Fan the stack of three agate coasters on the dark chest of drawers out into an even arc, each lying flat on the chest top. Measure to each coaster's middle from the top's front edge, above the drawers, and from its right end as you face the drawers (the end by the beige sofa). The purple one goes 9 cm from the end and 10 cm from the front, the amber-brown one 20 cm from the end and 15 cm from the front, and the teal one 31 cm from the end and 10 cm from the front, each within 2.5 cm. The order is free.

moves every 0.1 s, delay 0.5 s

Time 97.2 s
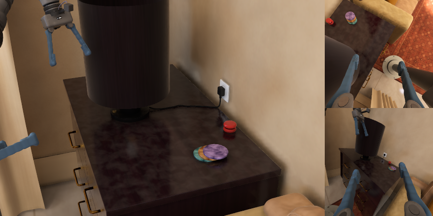C528 R408643477553509584578457455124e311688443 L423627588530590468422504437124e359559678

hold
L500501500
L502503500
L505509500
L509515500500501500500e513507501
L512523499499501500500e518512502
L515529499e523516503
L516536498498501500500e525519503
L516542498498502500500e527522503
L514548498498502500500e528526504
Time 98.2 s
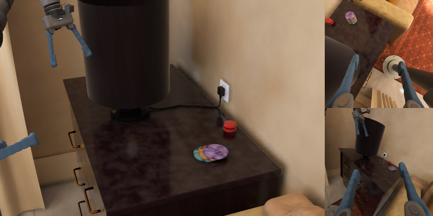C528 R408643477553509584578457455124e311688443 L425630588530590468422504437124e360559678

L511552497498502500500e527530504
L508556497497502500500e526533505
L503557497496503501500e522535505
L498558497496503501500e518536506
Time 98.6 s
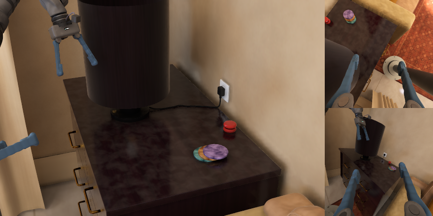C528 R408643477553509584578457455124e311688443 L430641588529590466421502439124e368565679

L493556498496503501500e515536506
L489553498496502501500e511535506
L486548498496502502500e507533506
L485543499496502502500e504530505
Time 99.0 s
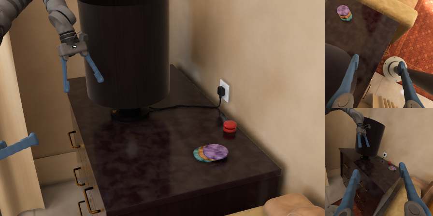C528 R408643477553509584578457455124e311688443 L433658587527589463419500441124e377575681

L485537499497502502500e502525504
L486530500497501501500
L488522499498501501500
L491515500
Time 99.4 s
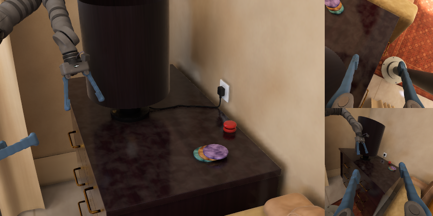C528 R408643477553509584578457455124e311688443 L430676586525587458418496443124e382586683

hold
hold
L499501500
hold
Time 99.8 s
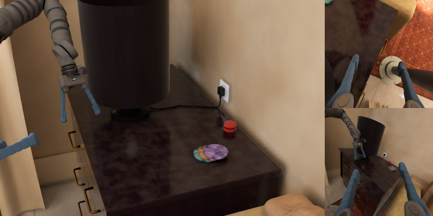C528 R408643477553509584578457455124e311688443 L426687585522586454417493445124e382594684

hold
hold
hold
L500500500499500500500
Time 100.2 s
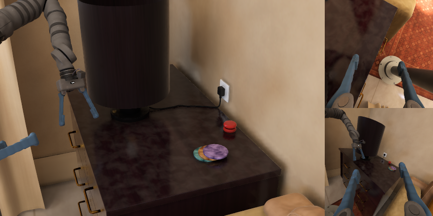C528 R408643477553509584578457455124e311688443 L424689585522586454417492445124e382595684

L499500500498501500500
L497500500497501500500
L496500500495501500500
L495500499493501499500
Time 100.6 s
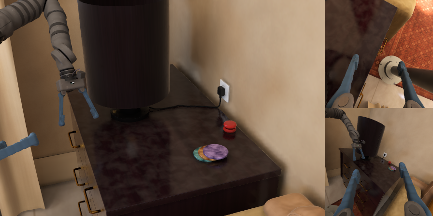C528 R408643477553509584578457455124e311688443 L424689585522586454417492445124e382595684

L494499499490502498500
L494498497488502497500
L494497496486502496500
L495495494484501494500
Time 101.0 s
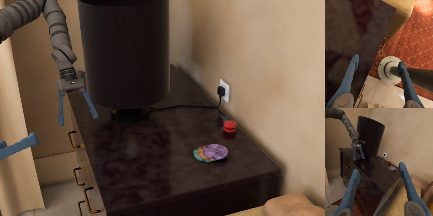C528 R408643477553509584578457455124e311688443 L424689585522585451416491446124e380596685

L498493492482500492500
L500490491480498490500
L503489491479496487500e448546505
L507487492479493485500e444552501
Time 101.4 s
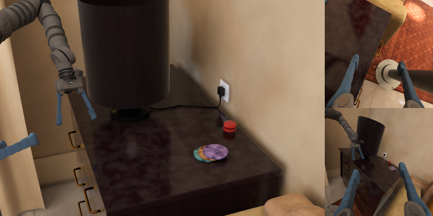C528 R408643477553509584578457455124e311688443 L422689584523576439414486450124e371603689

L511486493479490482500e442556495
L514485495480487481500e443558488
L517486497481484480500e444560481
L518487500484481480500e445561474
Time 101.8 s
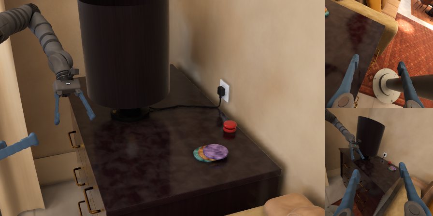C528 R408643477553509584578457455124e311688443 L421686582531561427414486452124e355616692

L520490502486478481500
L520494505489476483500
L519499505491474485500e454560454
L517505505494473489500e458557449
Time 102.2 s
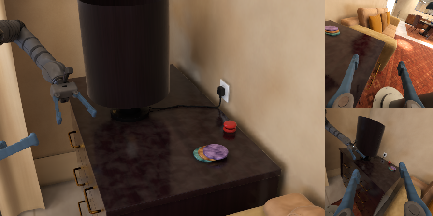C528 R408643477553509584578457455124e311688443 L426681580551534421418493443124e337634689

L514510502497473493500e462555443
L511515499499475497500e467550441
L508519494501477500500e473545440
L506520488502480502500e478539439
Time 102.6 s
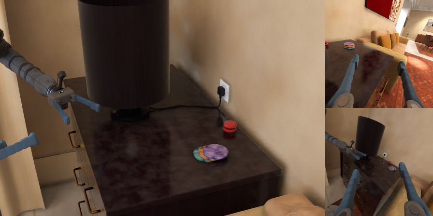C528 R408643477553509584578457455124e311688443 L432679582575511435434499424124e321654677

L504521483502483505500e483535440
L502520478503486507500e486529442
L500518475503489508500e490524445
L498516472503492508500e492520449
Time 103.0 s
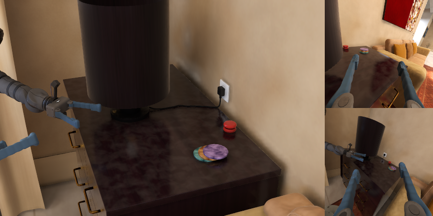C528 R408643477553509584578457455124e311688443 L436683582591504459459501409124e310671657

L498513471502495508500e495516454
L497511471502497508500e497513460
L498508474501499507500e498510466
L498506478501499505500e499507473
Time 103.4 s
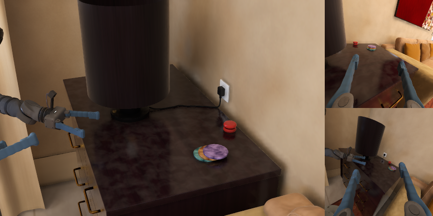C528 R408643477553509584578457455124e311688443 L438690575597511477476501403124e305682637

L498504482501500504500e500505479
L499502488e500503487
hold
L500500497
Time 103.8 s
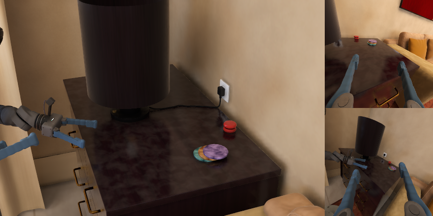C528 R408643477553509584578457455124e311688443 L437693566596520482481501402124e304687623

hold
hold
hold
hold
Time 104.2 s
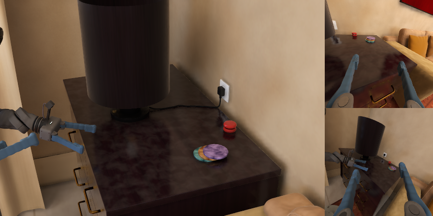C528 R408643477553509584578457455124e311688443 L437694561596523482481502402124e304688617

Le506501509
Le512502517
L502500499500499501500e518504517
L510500494501498504500e523510501
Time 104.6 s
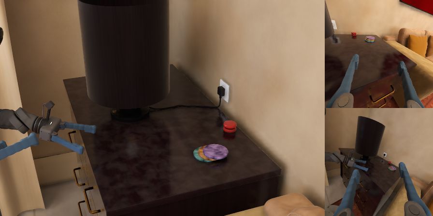C528 R408643477553509584578457455124e311688443 L437694561596523482481502402124e304688617

L519501488501496507500e529516479
L531501481501494511500
L538501477501492514500
L542501477502491515500
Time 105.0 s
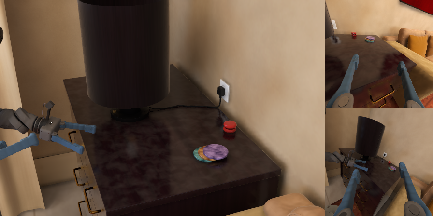C528 R408643477553509584578457455124e311688443 L437694561596523482481502402124e307689620

L541501479501491515500
L536501484501492514500
L529501488500494512500e537501452
L518500493e525500472
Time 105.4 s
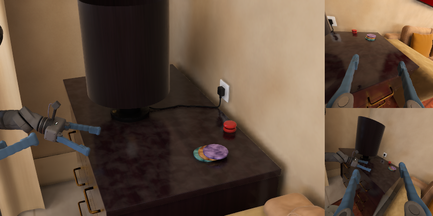C528 R408643477553509584578457455124e311688443 L446695557594533488488501401124e318695610

Le513500489
hold
hold
L512500500500499501500
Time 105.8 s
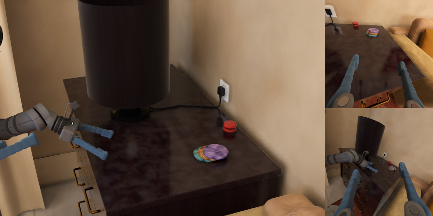C528 R408643477553509584578457455124e311688443 L458695551588547497497500400124e334698590

L526500500500499503500e531501496
L544500501500499504500e552500497
L556500503501499505500
L563500504501499505500
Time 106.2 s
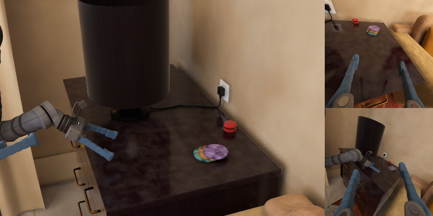C528 R408643477553509584578457455124e311688443 L461695550587550498498500400124e337698587

L566500504500499505500
L566500504500500504500
L566500506500501503500
L567500507500501502500e558481502
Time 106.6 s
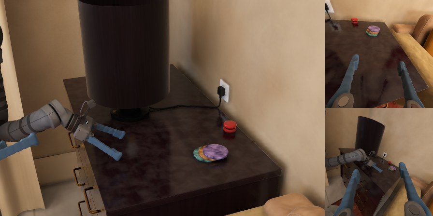C528 R408643477553509584578457455124e311688443 L472695551585553499499500400124e350698586

L567501508e557478504
L567502508499502501500e555476507
L567502509500503500500e554473511
L567502511500503499500
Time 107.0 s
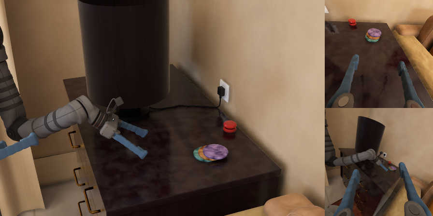C528 R408643477553509584578457455124e311688443 L497695554582557500500500400124e371693585

L566502511500503498500
L564503512500503497500
L560503511499504497500
L553503511499504497500
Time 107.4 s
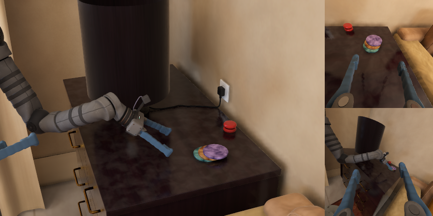C528 R408643477553509584578457455124e311688443 L516696557581559499498500400124e390686587

L545503510499503497500
L535503508500503497500
L526502506500502497500
L516501504
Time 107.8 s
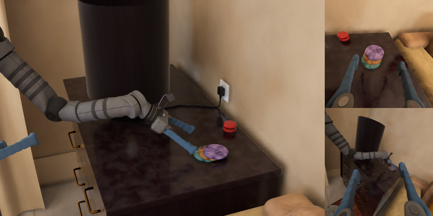C528 R408643477553509584578457455124e311688443 L537697560582557496495500400124e406674592

L508501502
hold
hold
hold
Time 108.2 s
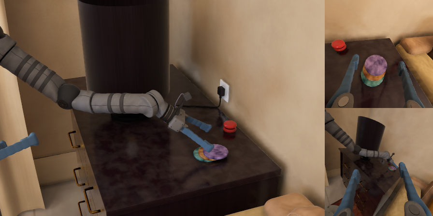C528 R408643477553509584578457455124e311688443 L550698564584554494492500400124e416664594

L505511499500502500500
L510521498500503500500
L512528498500503500500
L510528498500503500500
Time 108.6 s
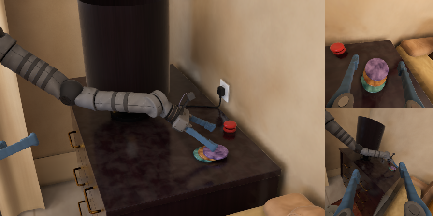C528 R408643477553509584578457455124e311688443 L552698564584554493492500400124e418662594

L506524499
L503518500500502500500
L501510500
hold
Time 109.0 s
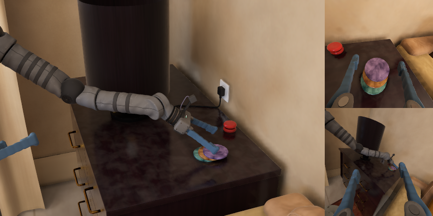C528 R408643477553509584578457455124e311688443 L555703564584554491489500401124e420658593

hold
L500500500500500500460
L500500500500500500460
L500500500500500500460
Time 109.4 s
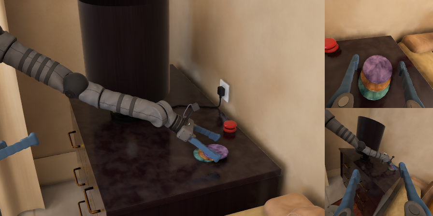C528 R408643477553509584578457455124e311688443 L556710564584553489487500401124e423653591

hold
L500500500500500500460
L500500500500500500490
L500499500500500500490
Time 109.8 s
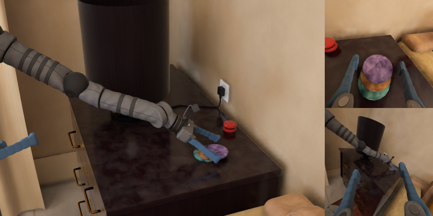C528 R408643477553509584578457455124e311688443 L556710564584553489487500401124e423653591

L498494499500500500490
L495488497
L488482493
L482482491e480531507
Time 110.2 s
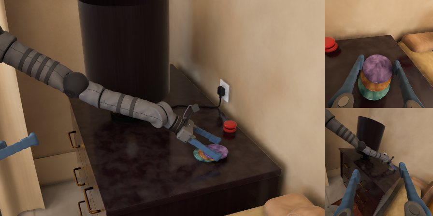C528 R408643477553509584578457455124e311688443 L556710564584553489487500401093e423653591

L484486493
L490492496
hold
hold
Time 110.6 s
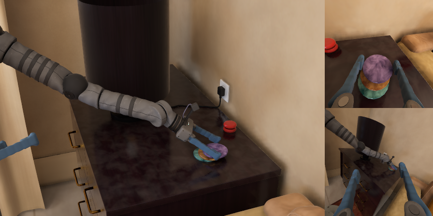C528 R408643477553509584578457455124e311688443 L555707563584554489487500401093e421657592

hold
hold
hold
hold
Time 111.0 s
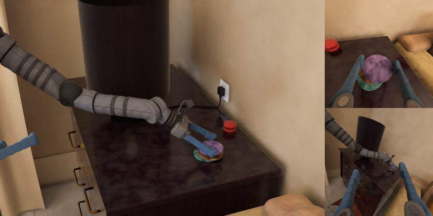C528 R408643477553509584578457455124e311688443 L551703561584553489487500401093e417663593

L490499495500501500500
L478499489500502500500
L462500481500504500500
L451500475500505500500
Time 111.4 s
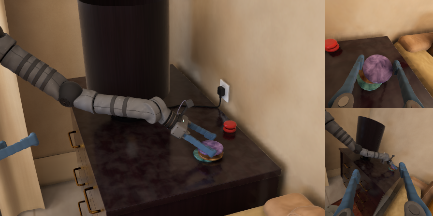C528 R408643477553509584578457455124e311688443 L551703561584553489487500401093e417663593

L444500471500506500500e458540502
L440500469500507500500e456537500
L438501468500507500500e455534498
L438502468499507500500e456530499
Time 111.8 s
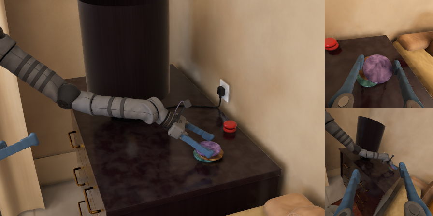C528 R408643477553509584578457455124e311688443 L545703558584554488485500401093e412669594

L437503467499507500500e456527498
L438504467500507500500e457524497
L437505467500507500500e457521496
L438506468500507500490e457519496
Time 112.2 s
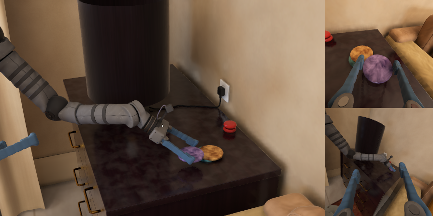C528 R408643477553509584578457455124e311688443 L527703547582554482478501402093e398681594

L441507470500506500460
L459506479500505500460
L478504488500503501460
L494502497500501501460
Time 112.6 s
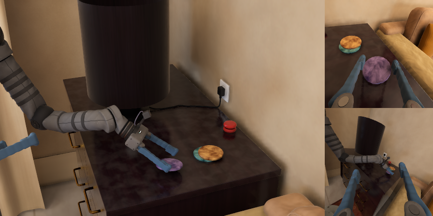C528 R408643477553509584578457456124e311688443 L507704536581553475470500404083e384690593

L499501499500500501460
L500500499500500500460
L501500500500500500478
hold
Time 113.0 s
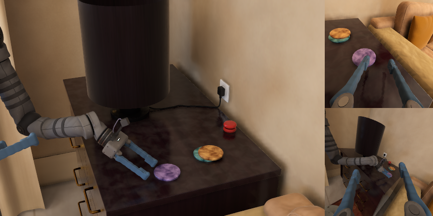C528 R408643477553509584578457455124e311688443 L491706528579553470465500406043e373694592

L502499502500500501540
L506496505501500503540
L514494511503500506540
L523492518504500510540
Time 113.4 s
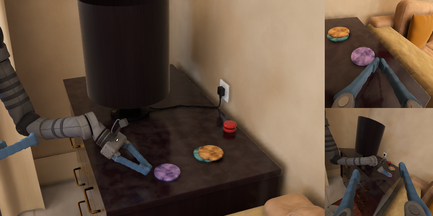C528 R408643477553509584578457455124e311688443 L491706528579554470465500406000e373694592

L528491522505501512540
L528493523505501512540
L525495520504501511540
L520498516504500508540e525486494
